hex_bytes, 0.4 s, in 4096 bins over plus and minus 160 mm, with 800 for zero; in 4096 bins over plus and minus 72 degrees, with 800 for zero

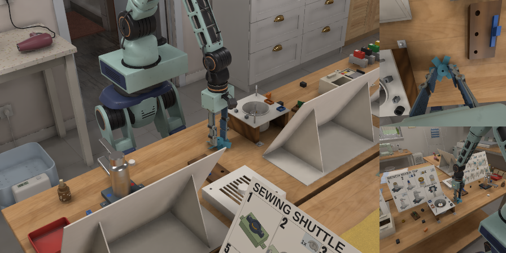R 54 884 1312, 0 100 0, -70 0 -72, 38. Base. Camera 921, -3 54 84, 100 5 0

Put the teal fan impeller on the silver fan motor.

800800800800800800FFF800800800
